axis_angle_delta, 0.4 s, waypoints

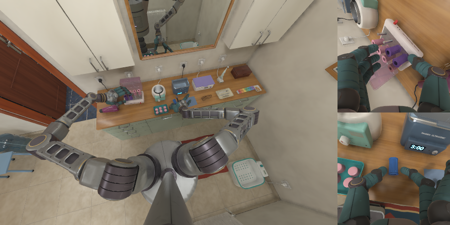R 641 -245 32, 71 3 -70, 16 -98 12, 45, tips 0 -38 232, 37 164 207, 0 36 234, -37 164 207. L 793 284 120, 36 -61 -71, -36 61 -71, 99, tips 0 65 232, 37 -62 235, 0 -62 235, -37 -62 235. Camera 35 -13 1163, 41 -10 -91, -23 -97 0

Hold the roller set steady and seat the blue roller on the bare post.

right position: -0.1 -0.1 -0.4; rotation: -0.38 0.86 -0.34 0.4; gripper: 4.2; thumb: 0.0 0.3 0.0; index: 0.0 0.0 0.0; middle: 0.0 -0.2 0.0; ring: 0.0 0.1 -0.1
left position: 0.0 -0.1 -0.3; gripper: 10.1; thumb: 0.0 0.2 0.0; index: 0.0 0.0 0.0; middle: 0.0 0.0 0.0; ring: 0.0 0.0 0.0
